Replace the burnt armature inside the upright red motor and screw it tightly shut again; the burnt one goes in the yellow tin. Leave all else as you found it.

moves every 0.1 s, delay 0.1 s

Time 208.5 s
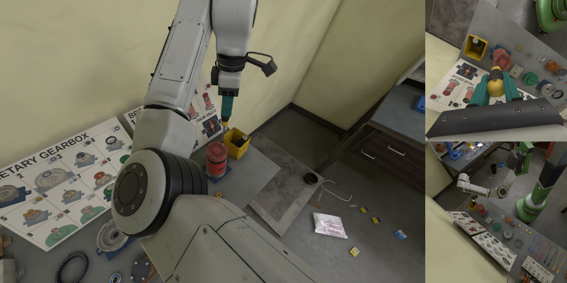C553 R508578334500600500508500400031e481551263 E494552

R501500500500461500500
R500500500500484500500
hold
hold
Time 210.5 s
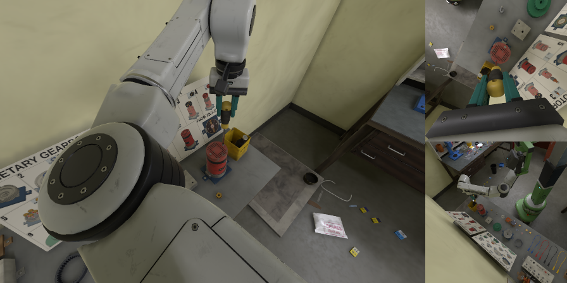C553 R507581333499600499404500530031e475537260 E494552

R500502502501559499500
R501502501501559499500e500507499
R501502501501560499500
R501502501501561498500
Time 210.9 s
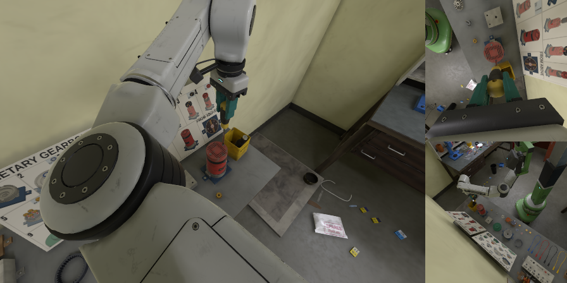C553 R507581334499600499450500587031e476538260 E494552

R501502501500562498500
R502502501500562499500
R503502500499562499500
R503502500499562499500
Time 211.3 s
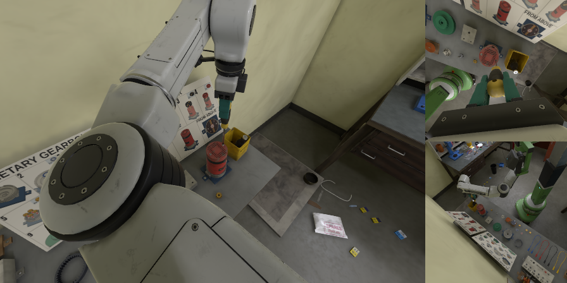C553 R507581335499600501546500589031e475538260 E494552

R502502499499562499500
R502502499499562499500
R501499499498547499500e502503502
R501493499498523499500
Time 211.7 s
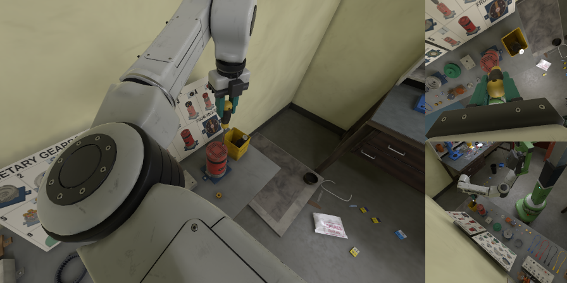C553 R508581335500600501596500527031e475538260 E494552

R501489498499491500500
R500490498499461500500
R500495500500445500500
R499499500500441500500e500501500
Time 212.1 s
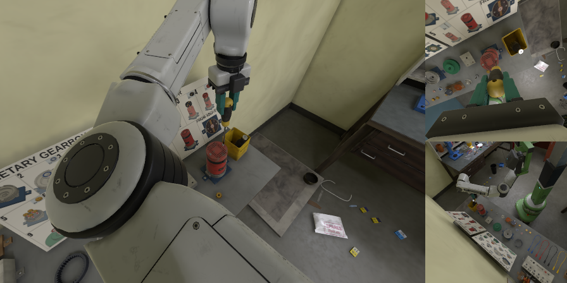C553 R508578334500600500577500564031e476539260 E494552

R499500500500441500500
R499499499500440500500e500501500
R500499499500439500500
R500499499500439501500
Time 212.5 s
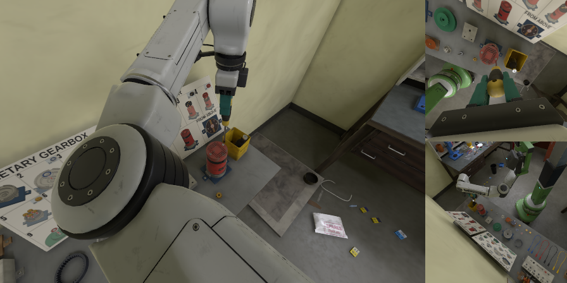C553 R507578334500600500500500600031e476539260 E494552

R501500499500439500500e502505502
R501500499500439500500
R500500498500438500500
R501499499500438500500
